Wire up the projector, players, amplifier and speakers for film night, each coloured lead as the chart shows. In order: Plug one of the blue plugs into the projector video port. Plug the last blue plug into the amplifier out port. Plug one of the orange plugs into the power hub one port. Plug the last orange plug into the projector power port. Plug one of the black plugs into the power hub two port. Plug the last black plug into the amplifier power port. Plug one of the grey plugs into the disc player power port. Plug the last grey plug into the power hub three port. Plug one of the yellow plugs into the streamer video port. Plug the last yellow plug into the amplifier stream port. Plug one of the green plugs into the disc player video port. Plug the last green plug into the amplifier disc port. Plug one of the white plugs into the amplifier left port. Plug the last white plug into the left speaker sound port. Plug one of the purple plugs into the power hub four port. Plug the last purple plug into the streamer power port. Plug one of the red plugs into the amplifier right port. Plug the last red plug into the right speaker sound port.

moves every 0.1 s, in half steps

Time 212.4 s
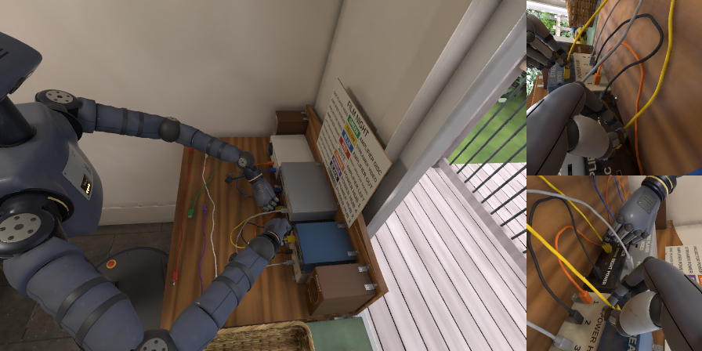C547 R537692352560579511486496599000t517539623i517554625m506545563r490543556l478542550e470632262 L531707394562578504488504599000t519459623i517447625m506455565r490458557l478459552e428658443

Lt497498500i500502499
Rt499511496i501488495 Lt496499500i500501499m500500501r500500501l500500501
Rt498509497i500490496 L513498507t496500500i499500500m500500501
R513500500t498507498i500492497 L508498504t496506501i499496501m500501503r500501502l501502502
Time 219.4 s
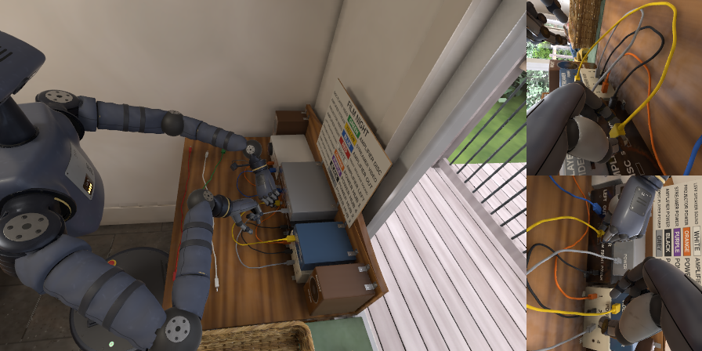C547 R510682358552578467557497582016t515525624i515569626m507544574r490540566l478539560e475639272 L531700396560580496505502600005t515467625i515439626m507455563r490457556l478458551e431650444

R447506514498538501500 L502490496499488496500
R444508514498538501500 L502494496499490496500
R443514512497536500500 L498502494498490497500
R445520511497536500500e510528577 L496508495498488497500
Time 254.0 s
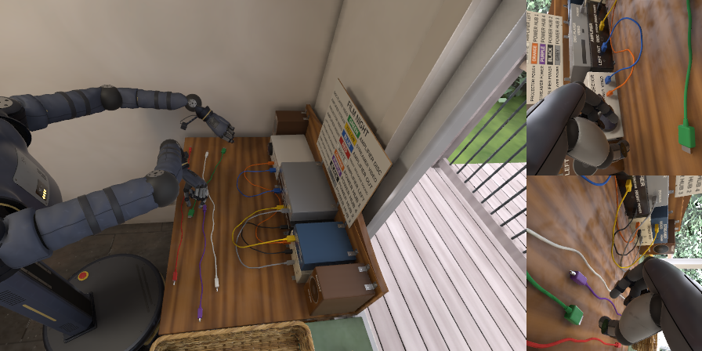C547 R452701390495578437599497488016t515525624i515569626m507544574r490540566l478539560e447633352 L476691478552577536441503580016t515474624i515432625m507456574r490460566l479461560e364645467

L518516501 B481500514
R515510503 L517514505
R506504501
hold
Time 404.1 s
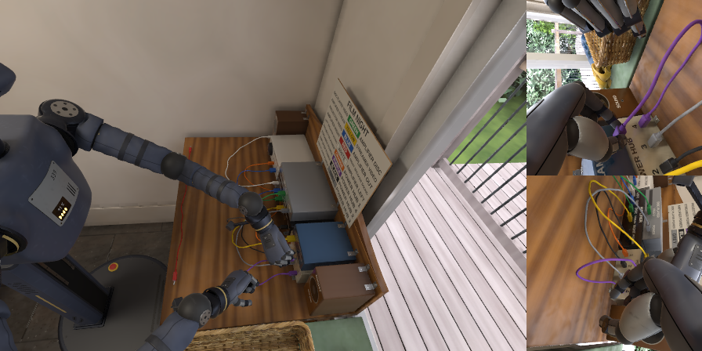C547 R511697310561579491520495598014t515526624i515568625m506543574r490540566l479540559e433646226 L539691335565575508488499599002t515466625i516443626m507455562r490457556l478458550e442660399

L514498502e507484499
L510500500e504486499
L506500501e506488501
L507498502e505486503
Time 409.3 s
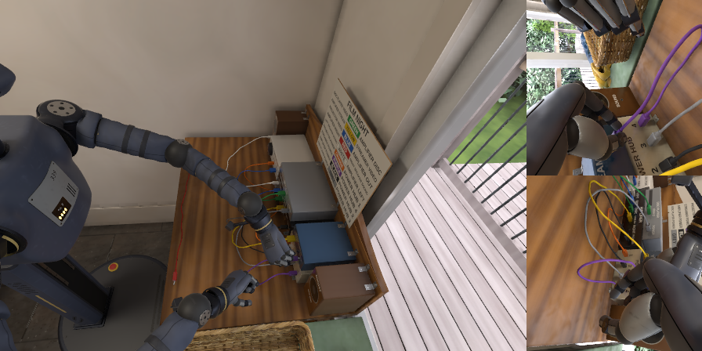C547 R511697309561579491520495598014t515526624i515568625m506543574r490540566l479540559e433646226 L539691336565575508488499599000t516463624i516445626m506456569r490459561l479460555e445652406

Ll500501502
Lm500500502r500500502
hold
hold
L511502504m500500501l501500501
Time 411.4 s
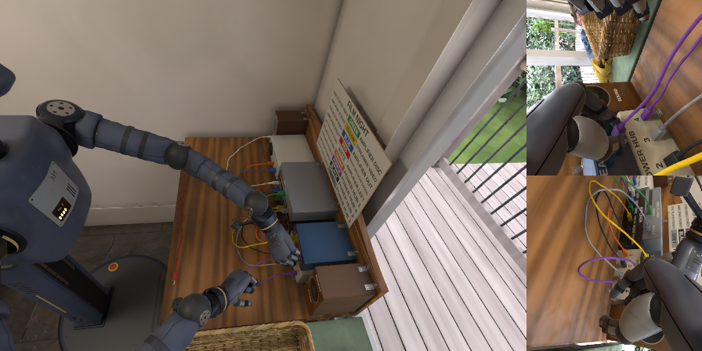C547 R511697309561579492520495598014t515526624i515568625m506543574r490540566l479540559e433646226 L543691336566575508488499599002t516465625i515441627m506456573r490459564l479461558e446651402

L497500500t500499500i500502500
Lt500501500i500499500
L497500500t500502500i500498500
L488500497t500503500i499497500
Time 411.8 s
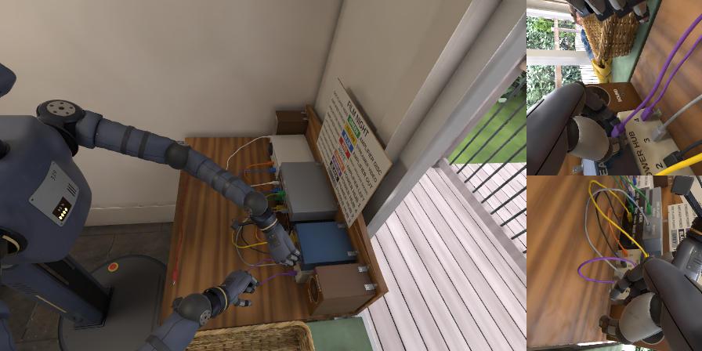C547 R511697309561579492520495598014t515526624i515568625m506543574r490540566l479540559e433646226 L542691336566575509488499599004t516467625i515439627m506456573r490459564l479461558e446651402

L476502496t500504500i499496500
L468502495t500504500i500495499m500500501r500500501l500500501
L469500494i500497499
L481500495t499501499i500499499l500500501
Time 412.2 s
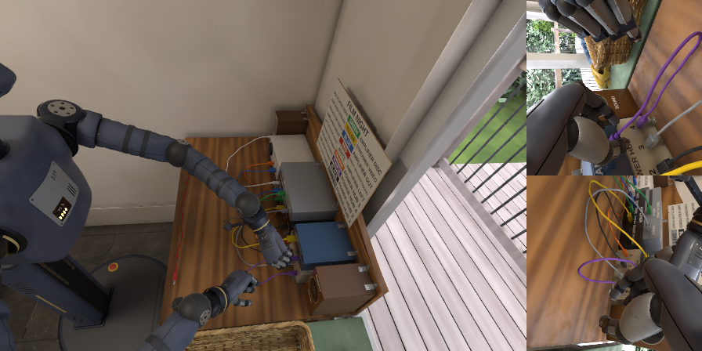C547 R511697310561579492520495598014t515526624i515568625m506543574r490540566l479540559e433646226 L536691335566575509488499599011t516471625i515435626m506456574r490459565l479461559e445653407

R500500500 Lr500501501
hold
L500500500
Lt500496500i500505500m500500501
L498498501
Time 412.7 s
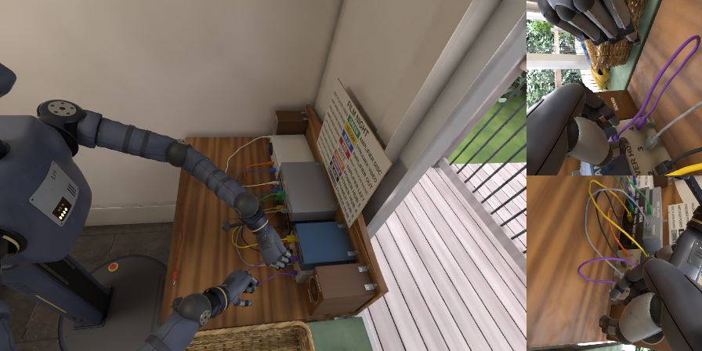C547 R511697310561579491520495598014t515526624i515568625m506543574r490540566l479540559e433646226 L536692335566575509488499599007t515469624i515438626m506456574r490460566l479461559e445654408

L501498504t500496500i501506500
L502498506t500496500i501506500
L504498505i501506500
Lt500496500i501506500
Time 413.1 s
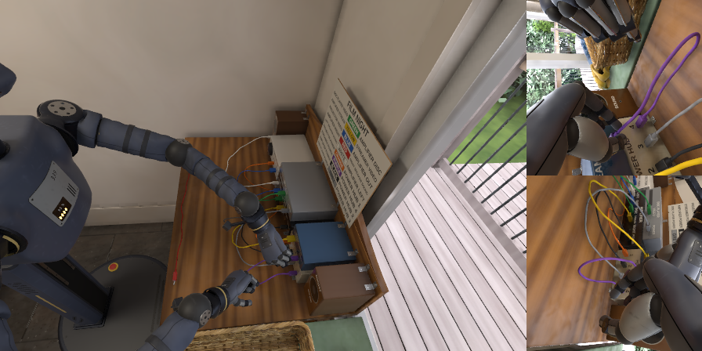C547 R511697310561579491520495598014t515526624i515568625m506543574r490540566l479540559e433646226 L536691336566575508488499599000t515465624i516445626m506456575r490460566l479461559e445653408

L503498500t500496500i501506499
L503500500t500496500i501506498
L504502499t500496500i501506498
L507504499t499495500
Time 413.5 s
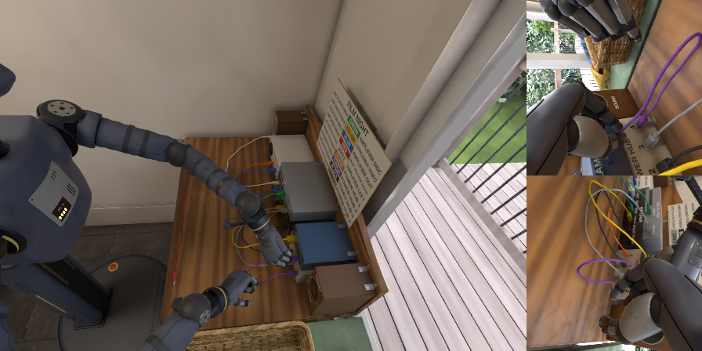C547 R511697310561579491520495598014t515526624i515568625m506543574r490540566l479540559e433646226 L537691335566575508488499599000t516462625i517446626m506456575r490460566l479461559e445653407

L512506498t499498499i500504499
L514504502t500493497i501510497m500500498r500499499l500500499
L517502505t500492497i501511497m500500497r500500497l500500498
Lm500500497l500500497
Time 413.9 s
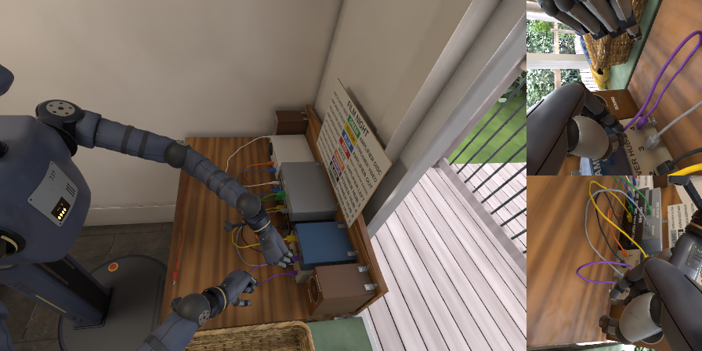C547 R510697309561579492520495598014t515526624i515568625m506543574r490540566l479540559e433646226 L537692335565575508488499599000t516464625i517449626m506456572r491460564l479461558e445653406

Lm500500497r500500497
Lm500500497r500500497l500499498
Lt499489497i501508497m500500497
Lr499499499
L515502506t499488497
Li502508497m500500501r500499501l500500501
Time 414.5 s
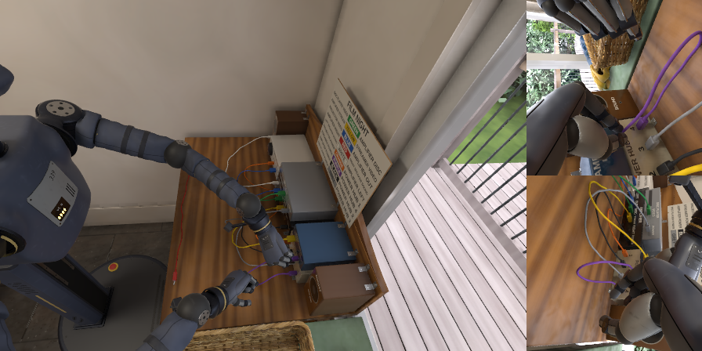C547 R510697309561579492520495598014t515526624i515568625m506543574r490540566l479540559e433646226 L537692335565575508488499599000t516464625i517450625m506456568r490459561l478460555e445653405

L519502508m500500502
L522502508t499488497i501509497r500500501
L523502510
L526502510
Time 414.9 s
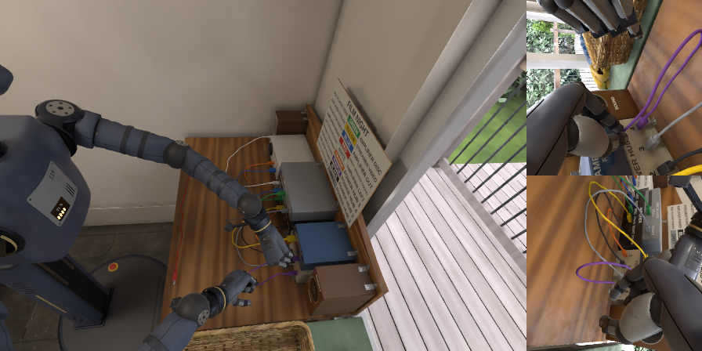C547 R510697309561579492520495598014t515526624i515568625m506543574r490540566l479540559e433646226 L538692335565576508488499599000t518464625i517449625m506456570r490459562l478460556e445653405

hold
hold
hold
L522506508
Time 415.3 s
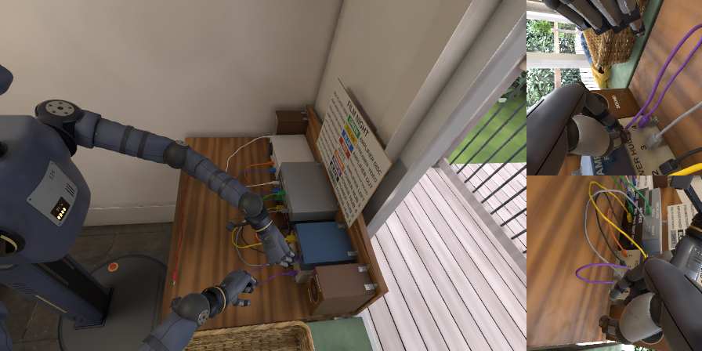C547 R510697309561579492520495598014t515526624i515568625m506543574r490540566l479540559e433646226 L539691335565576508489499599000t523463625i517449625m506456570r490459562l478460556e446652404

L525504509
L526506510
L526508513
L526508513
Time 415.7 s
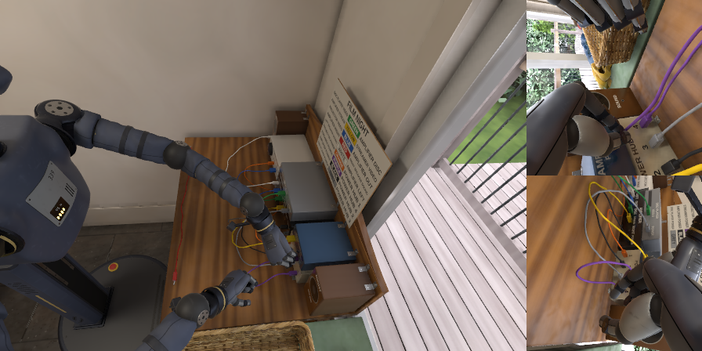C547 R510697309561579492520495598014t515526624i515568625m506543574r490540566l479540559e433646226 L539691335565576508489499599000t521464626i517451625m506456570r490459562l478460556e446652403

L526508513500498497500
Lt494486496r500500501
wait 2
L527508514
L530510515
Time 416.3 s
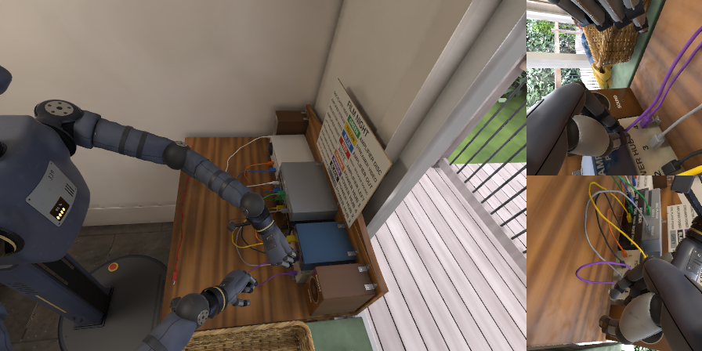C547 R510697309561579492520495598014t515526624i515568625m506543574r490540566l479540559e433646226 L540691334565576508489500599000t520465626i517452625m506456570r490459563l478460556e446652402

L534510517e506488488
L536510517e506484488
Le504488489
hold
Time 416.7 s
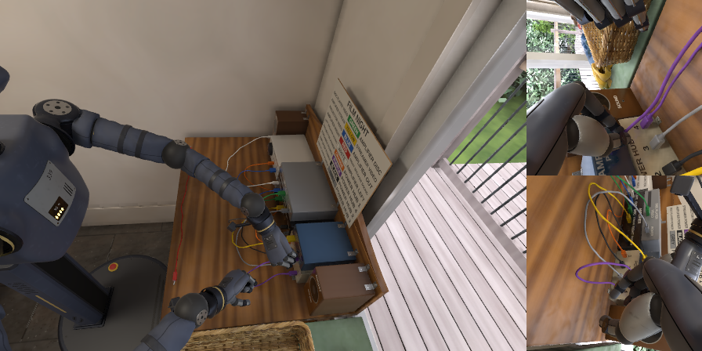C547 R509696309561579492520495598014t515526624i515568625m506543574r490540566l479540559e433646226 L540691334565576508489500599000t520466626i517453624m506456570r490459563l478460556e446650402

hold
hold
L539512520
L542512520
L546512522e506484485
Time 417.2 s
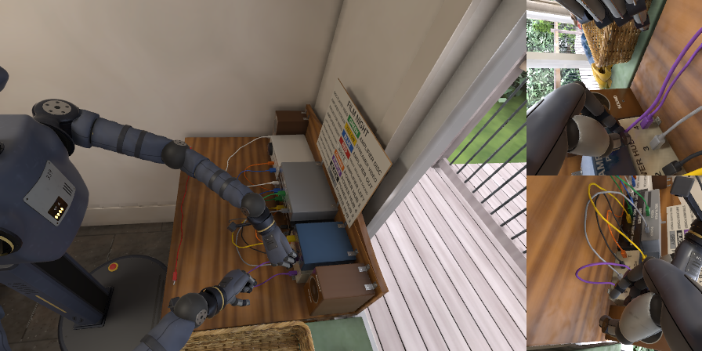C547 R509696309561578492520495598014t515526624i515568625m506543574r490540566l479540559e433646226 L540691334564576507489500599000t521466626i518454624m506456570r490459563l478460556e446650401

L549514523e506482485
hold
hold
L547512527
hold
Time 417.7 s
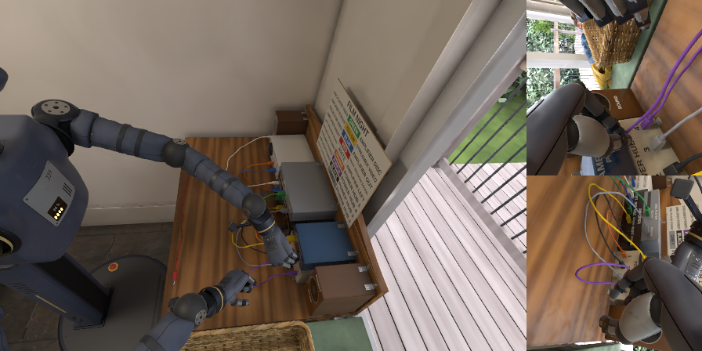C547 R509696309561578492520495598014t515526624i515568625m506543574r490540566l479540559e433646226 L540691334564576508489500599000t521468627i518455623m506456570r490459563l478460556e447648401

hold
L547514527
L550514527
Le504488486
L551514529
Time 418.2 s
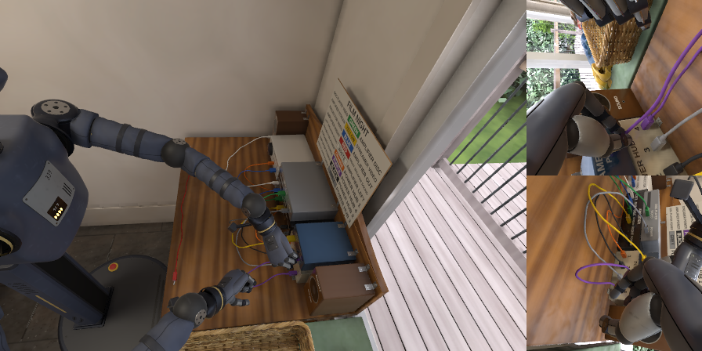C547 R509696309562578492520495598014t515526624i515568625m506543574r490540566l479540559e433646226 L540691334564576507489500599000t521468627i518456623m506456570r490459563l478460556e448647400

hold
hold
L527504512t495481495e505484509
L508496497t494486496i499498500m500500501l501501501
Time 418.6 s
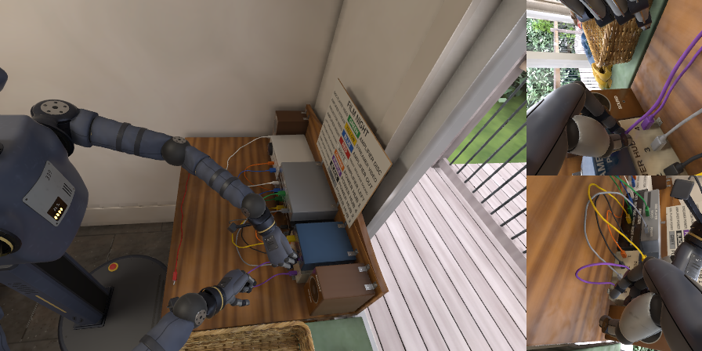C547 R509696309561578492520495598014t515526624i515568625m506543574r490540566l479540559e433646226 L540691334565576508488499599000t521468627i518455624m506456570r490459563l478460556e448645402

L504498492t494496498i498489502m500500503r500500502l501501502
L502498496t494503498i498482502m500500504l501501503
L497498500t494503498i497478502r500500502l500500502
R500500497 L491502502t494503498i498482499r500500502
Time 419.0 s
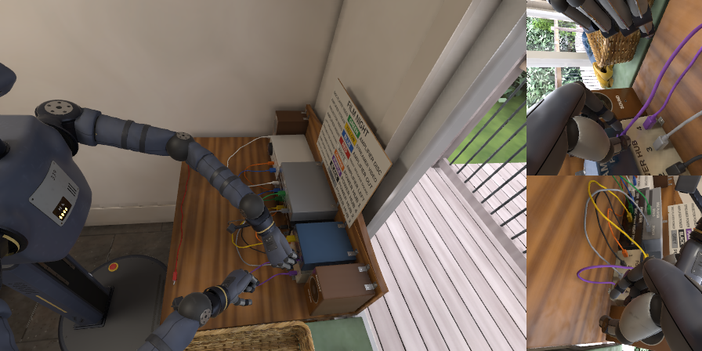C547 R511697310561579492520495598014t515526624i515568625m506543574r490540566l479540559e434646226 L540690333566575509487499599007t518470625i516440626m506456574r490459565l479461559e448643405

L485506504t495502498i499494499
L482504509i500501500
L486502508t500500501
R498500501 Lt501499501
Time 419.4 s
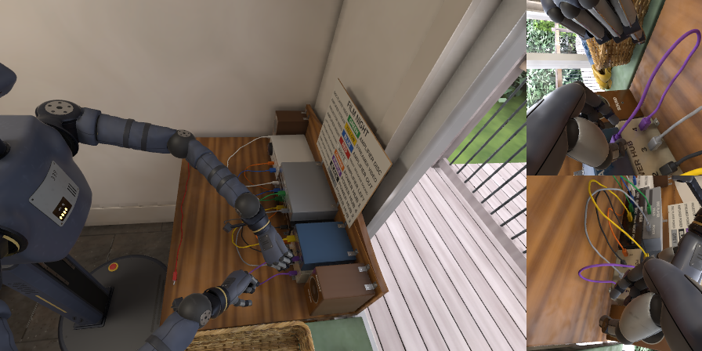C547 R511697309561579491520495598014t515526624i515568625m506543574r490540566l479540559e433646226 L537691334566575509488499599011t513472624i515435625m507456574r490459566l479461559e448644409

L499500498
Lt501499500
Lt501496500i500504500
Lt501495500i501505500
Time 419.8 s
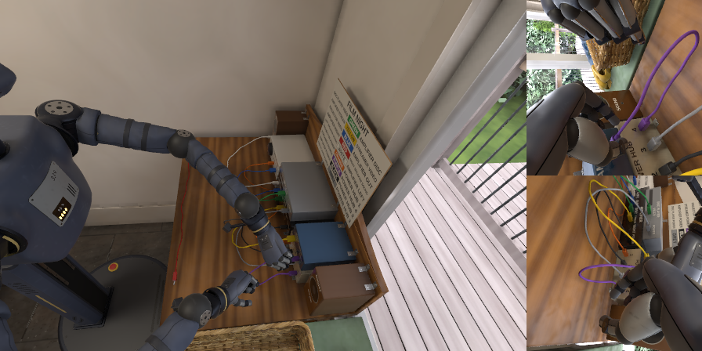C547 R511698309561579491520495598014t515526624i515568625m506543574r490540566l479540559e433646226 L537691334566575508488499599009t515470624i515436625m507456574r490459566l479461559e448644409

L501500502t500495500i500505500
Lt500496500i500505500
L502502503t500496499i500505499r500500499
Lt502485495i503515494m500500498r500500497l500500498
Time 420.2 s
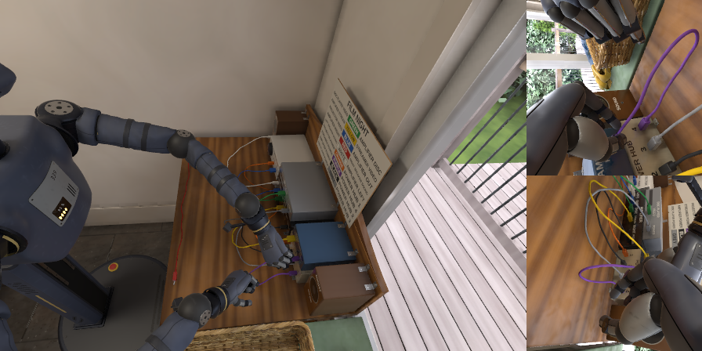C547 R511698309561579492520495598014t515526624i515568625m506543574r490540566l479540559e433646226 L537691334566575508488499599000t515464624i516443625m507456574r490459566l479461559e448644409

L501500502t500497499i500504499m500501500r500501500l501500500
L503500500t501490497i502510497m500500498r500500499l500500499
L503500500t500495498i501506498m500500497r500500497l500499498
L505502503t500495499i501504499m500500497r500500497l500500497
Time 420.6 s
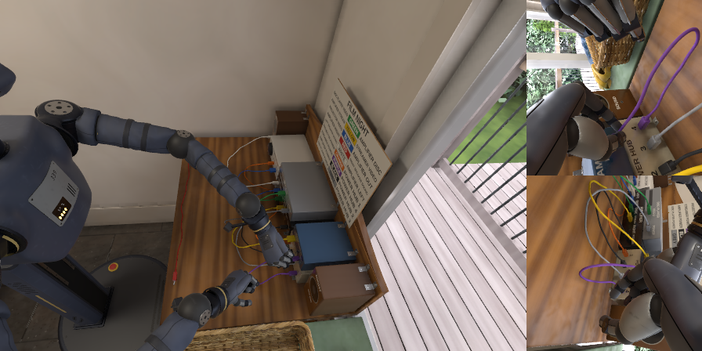C547 R511697310561579492520495598014t515526624i515568625m506543574r490540566l479540559e433646226 L537691335566575508488499599000t516462624i517446625m507456572r490460564l478460558e448644409

L509502505m500500497r500500497l501499498
L512502506m500500497r500500497l501499498
L516502508i500505498m500500497r500499498l500499498
L516502508t499494498i500506498m500500497r500499498l500500498
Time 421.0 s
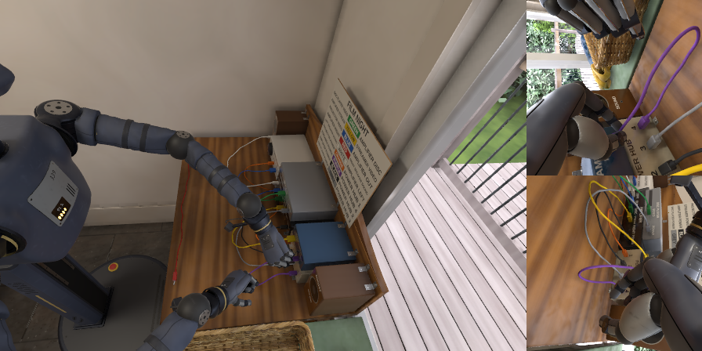C547 R510697309561579491520495598014t515526624i515568625m506543574r490540566l479540559e433646226 L538691335565575508488499599000t517462624i517446625m507456568r490459560l479459555e448645407

Lt499495498m500500497r500499498l500500498
Lt499496499i501504499
Lr499499499
hold
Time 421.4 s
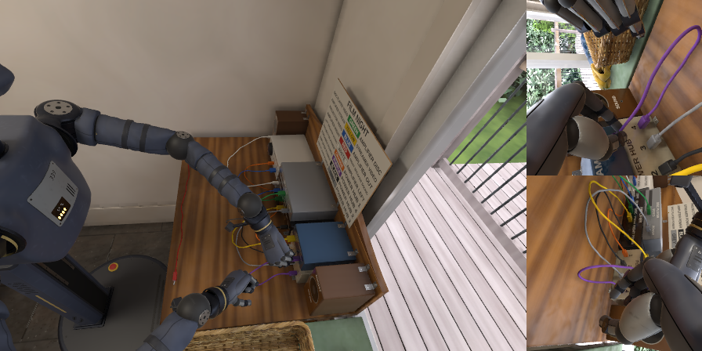C547 R510697309561579492520495598014t515526624i515568625m506543574r490540566l479540559e433646226 L538691335565575508488500599000t517462624i517447625m507456565r490458558l479459553e448645407

hold
L513500507t498497499i500503499
L516500508t498498499i500502499m500500501r500500501l500500501
Lm500500502
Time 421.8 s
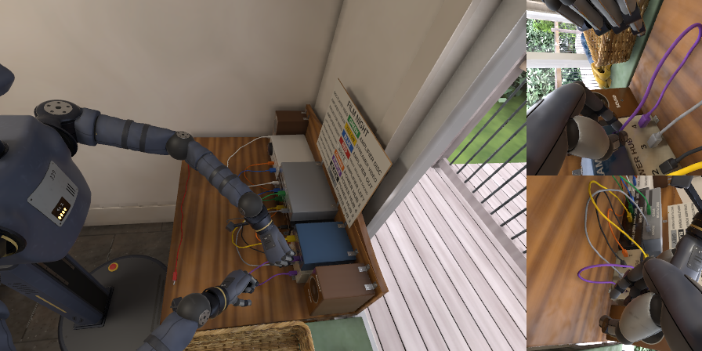C547 R511697309561579492520495598014t515526624i515568625m506543574r490540566l479540559e433646226 L539691335566575508488499599000t518463624i517445625m507456565r490458558l478459553e448644407

L510502503i500503499m500500503r500501502l501501502
Lt498494498i500506498m500500501
Lt499489497i501510497m500500499r500500499l500500499
Lm500500497r500499498l500499498
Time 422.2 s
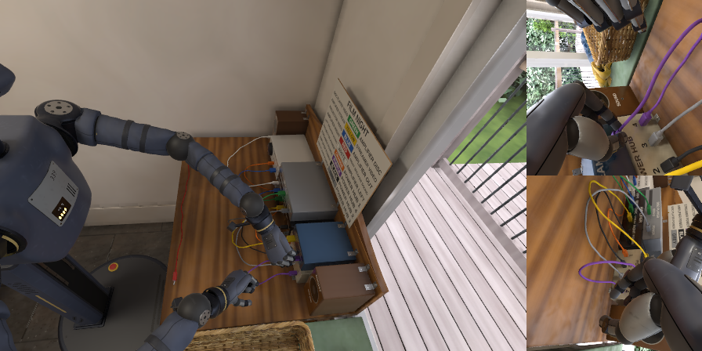C547 R511697309561579492520495598014t515526624i515568625m506543574r490540566l479540559e433646226 L540691335566575508488499599000t517463624i516446625m507456567r490459559l478460554e448644406

Lm500500498l500500498
Lt499492497i501506497l501500500
L501500502t499501499i500497499m500500502r500500502l501501502
R501490502 L496496508t498509500i499489500m500500507r500500504l501501506
R500474500 L491488517t498511501i498487501r500500504l500501505
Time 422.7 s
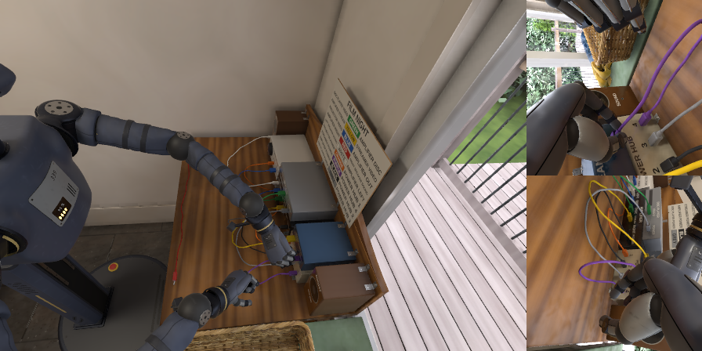C547 R511697310561579492520495598014t515526624i515568625m506543574r490540566l479540559e433645226 L540691336566575508488499599001t516465624i516442624m507456568r490458561l479461555e448644407

R496446501500504500500e502474493 L481478533500490500500i499489501m499500505r500500503
R489422506500510500500e505468493 L469470548500478500500i499495500r500500502l500500502
R483408508500516500500 L462468558498468501500t500501500i500499500m500500502r500500502
R479406509498522501500 L457474562497464500500
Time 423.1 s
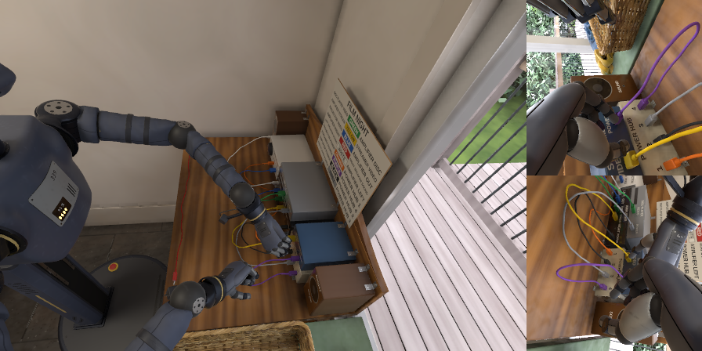C547 R509682310560579488527495596014t515526624i515568625m506543574r490540566l479540559e434640225 L534686345564575517474500597015t515474625i515432625m506456573r490458564l478461559e446642420

R472408512498526501500 L454478565497462500500r500501501
R464410516499526498500 L451480570498462501500i500501500
R454416519499528498500 L447484575498462501500r500501501
R445422521498530501500 L443488579500462500500e472502555
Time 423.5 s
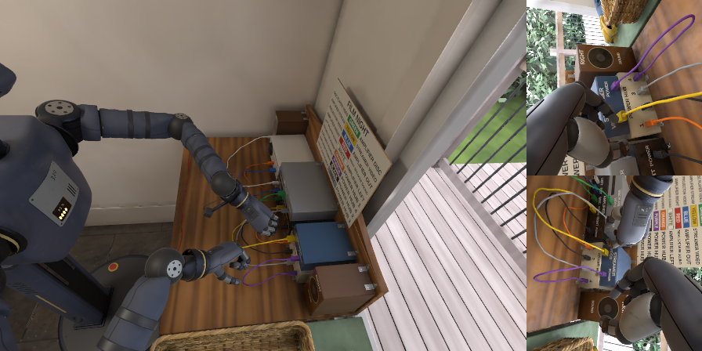C547 R501663313557579476545495589014t515526624i515568625m506543574r490540566l479540559e439636228 L523681361557575533449501586014t515474625i515432625m507456574r490459565l479461559e440645433

R436434523498532501500 L441492583500460500500
R430446525498532501500 L439494584498460501500
R427462527497532500500 L438500585498462501500
R426476529497532500500e557476575 L436500587500464503500
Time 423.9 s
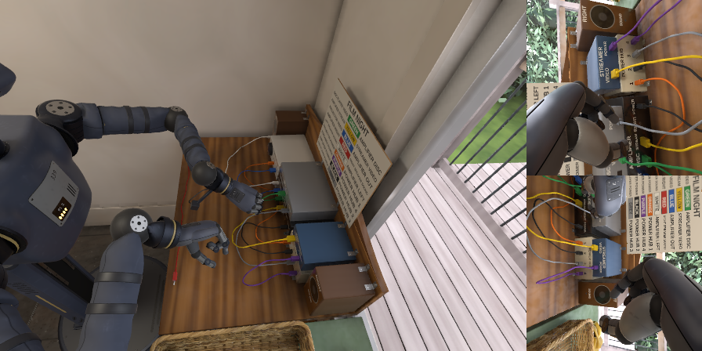C547 R486651317550579463564495576014t515526624i515568625m506543574r490540566l479540559e449631238 L510680379546576546427503568014t515474625i515433625m507456574r490459566l479461559e433646445

R424492530497532502500e556468583 L436504587500464503500
R423506528497530502500e550458585 L435504585500464503500
R426520529498530501500e542426584 L435506585501466502500
R432532526498530501500e528384593 L436508587500466500500
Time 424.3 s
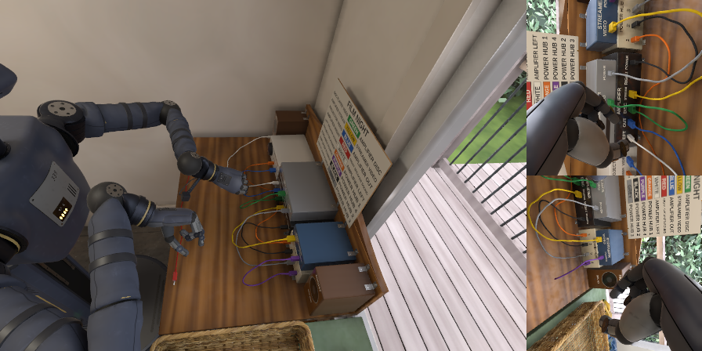C547 R470651323540579453580496560014t515526624i515568625m506543574r490540566l479540559e459621256 L495680398533576556412503547014t515474625i515433625m507456574r490459566l479461559e423647455

R436546523498530501500e519384598 L436510587498466501500
R441558519498530501500e510410609 L435512585500464503500
R447568517498528501500e507448615 L436512584500464503500
R454578516500528503500e506478610 L436514584500466503500
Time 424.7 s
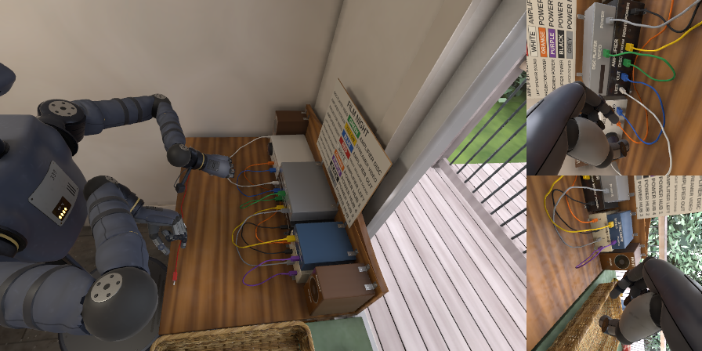C547 R457663327529577444591497542014t515526624i515568625m506543574r490540566l479540559e462602279 L481683417517577562403503523014t515474625i515433625m507456574r490459566l479461559e412647465

R461586515501526502500e500496610 L438514585500466500500
R467592513500526500500e497504605 L436514584500464500500
R475598510500522500500e497530589 L435516585498468501500
R482602507501520502500e507582553 L435518585498476501500
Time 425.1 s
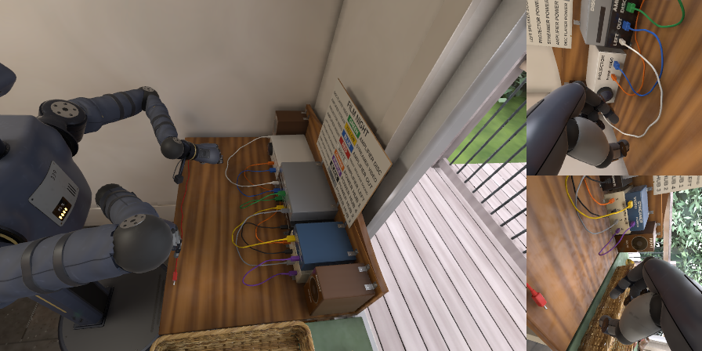C547 R449683329518577439597497525014t515526624i515568625m506543574r490540566l479540559e462604301 L466686435502578563400503499014t515474625i515433625m507456574r490459566l479461559e398644473

R490598503501512502500e510610523 L435518582501484502500
R493590501500506500500 L434520581
R494564499 L432522582
R496532501e503546490 L432524585
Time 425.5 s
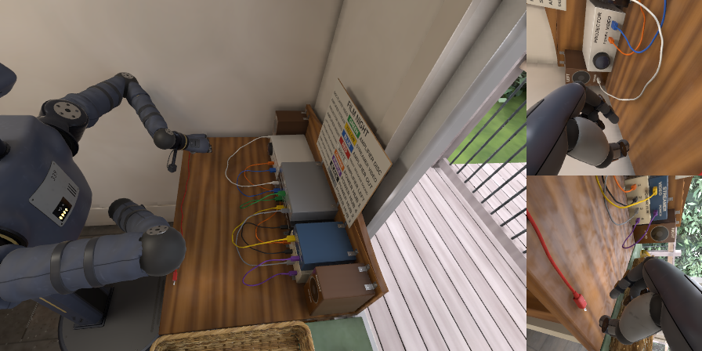C547 R448701330514577438598497519014t515526624i515568625m506543574r490540566l479540559e463622305 L452690453497577563400503491014t515474625i515433625m507456574r490459566l479461559e377635480

R498510501 L431526583
L434528581
L440532573
L449534564
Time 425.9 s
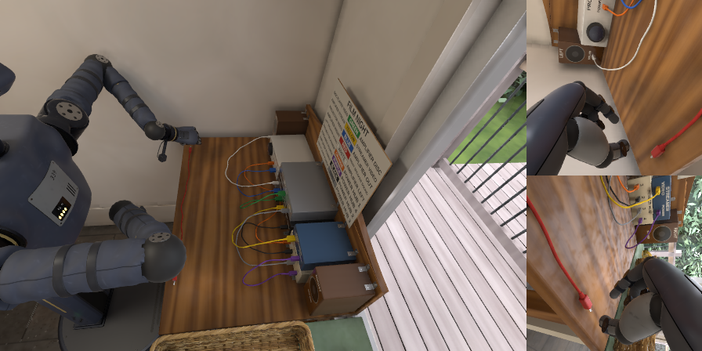C547 R447703330514577438598497519014t515526624i515568625m506543574r490540566l479540559e463626304 L438696471497577564400503492014t515474625i515433625m507456574r490459566l479461559e358620480

L462530545
L480524526
L492516509
hold
